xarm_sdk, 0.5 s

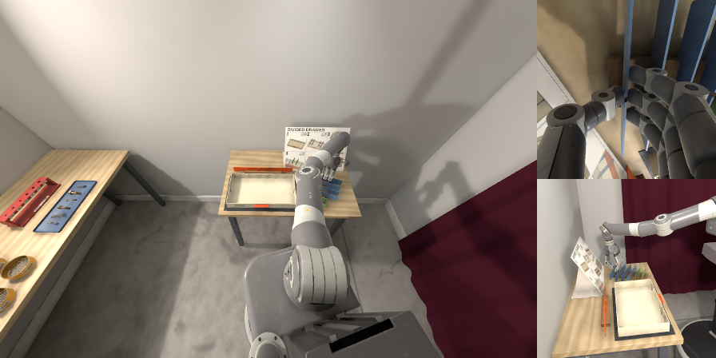R 617 -432 56, -10 8 -99, -76 64 13, 0, tips 0 -14 176, 30 9 179, 0 9 179, -30 9 179. Base. Camera 12 135 978, 59 -17 -79, -28 -96 0
arm.set_servo_cartesian([617.0, -432.4, 55.8, 172.7, 0.0, -130.3])
arm.set_gripper_position(0)
arm.move_thumb(0.0, -13.7, 176.5)
arm.move_index(30.3, 9.3, 178.6)
arm.move_middle(0.0, 9.2, 178.6)
arm.move_ring(-30.3, 9.3, 178.6)
base.move(0.0, 0.0, 0.0)

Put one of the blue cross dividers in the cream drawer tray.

arm.set_servo_cartesian([623.7, -373.4, 120.7, 172.9, -0.5, -118.6])
arm.move_thumb(0.0, 6.3, 165.2)
arm.move_index(30.3, -1.4, 173.0)
arm.move_middle(0.0, -1.5, 173.0)
arm.move_ring(-30.3, -1.5, 173.0)
base.move(-0.2, 0.0, 0.0)
